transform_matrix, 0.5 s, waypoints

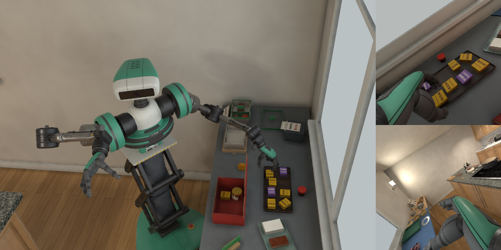R 494 -400 627, 95 3 -31, 5 -100 4, 96, tips 15 -12 123, 21 106 124, 4 106 125, -13 107 122, -28 104 102. L 451 463 99, 2 -21 -98, -77 -63 12, 54, tips 15 -12 125, 24 -81 125, 6 -81 126, -10 -40 66, -22 -39 60. Base. Camera 1446 -565 1607, -67 38 -64, 56 82 -10
right matrix: 0.312 0.048 0.949 0.494 0.057 -0.998 0.032 -0.400 0.948 0.044 -0.314 0.627; gripper: 0.096; thumb: 0.015 -0.012 0.123; index: 0.021 0.106 0.124; middle: 0.004 0.106 0.125; ring: -0.013 0.107 0.122; little: -0.028 0.104 0.102
left matrix: 0.636 -0.771 0.021 0.451 -0.751 -0.626 -0.211 0.463 0.176 0.119 -0.977 0.099; gripper: 0.054; thumb: 0.015 -0.012 0.125; index: 0.024 -0.081 0.125; middle: 0.006 -0.081 0.126; ring: -0.010 -0.040 0.066; little: -0.022 -0.039 0.060
base: 0.000 0.000 0.000

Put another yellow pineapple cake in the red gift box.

right matrix: 0.312 0.049 0.949 0.494 0.057 -0.998 0.033 -0.401 0.949 0.044 -0.314 0.627
left matrix: 0.707 -0.706 0.023 0.504 -0.689 -0.697 -0.199 0.464 0.157 0.125 -0.980 0.079; middle: 0.006 -0.082 0.126; little: -0.021 -0.039 0.060
